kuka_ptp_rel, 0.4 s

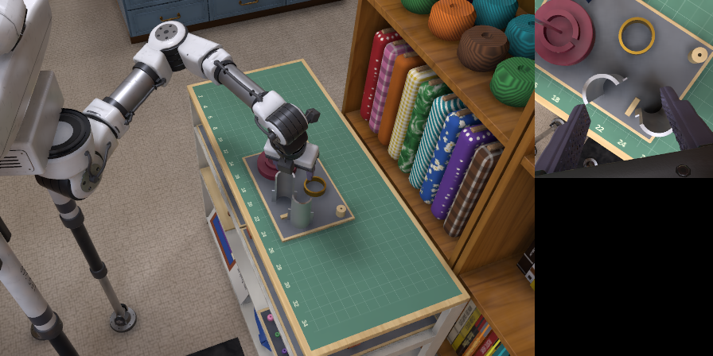R joints -60 103 85 114 -87 -98 64, 711 79 165, 14 30 -94, 89 -45 -1, 67. Torso joints 548. Camera 588 -737 1093, 5 65 -76, 100 -6 1

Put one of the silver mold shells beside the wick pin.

PTP_REL {A1 8.15, A2 -1.08, A3 3.59, A4 -3.48, A5 -0.39, A6 -1.71, A7 -14.48}
GRIP(68.0)
